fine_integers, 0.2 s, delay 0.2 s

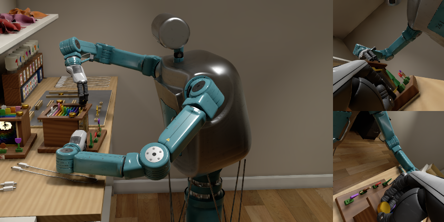R 486 -127 154, 0 -1 -100, -5 100 0, 16, tips 15 32 123, 24 63 125, 6 63 124. L 512 66 28, -24 -73 -64, 20 60 -77, 0, tips 21 -44 81, 17 -51 125, 6 -44 75. Base. Camera 705 1598 638, -30 -91 -30, -95 31 1
48620,-12665,15379,849,-31363,78,1603,1502,3198,12318,2384,6333,12455,573,6268,12404,51161,6626,2816,-4283,-26904,12705,0,2090,-4434,8062,1670,-5074,12530,614,-4352,7462,0,0,0

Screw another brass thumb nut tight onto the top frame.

48471,-12612,15472,-11817,-29081,-17,103,1690,4810,11838,2213,5408,12245,576,5575,12106,51131,6613,2582,-4273,-26933,12643,0,2137,-4411,8060,1662,-5119,12443,609,-4364,7462,4,6,5
